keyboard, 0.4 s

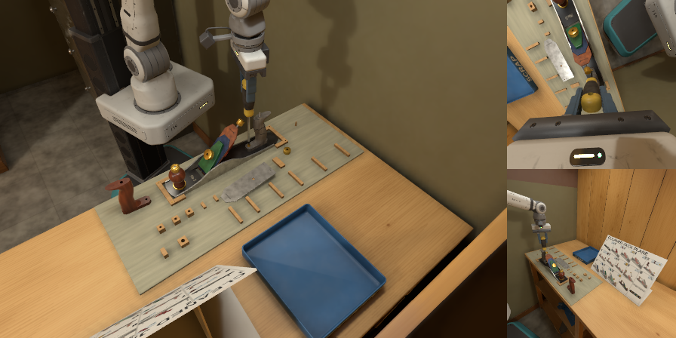R -9 484 668, 0 100 0, -33 0 94, 31. Camera 1510, 1 75 66, 100 -1 0

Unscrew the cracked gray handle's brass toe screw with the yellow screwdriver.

> d1 r1 s1 q52 x9
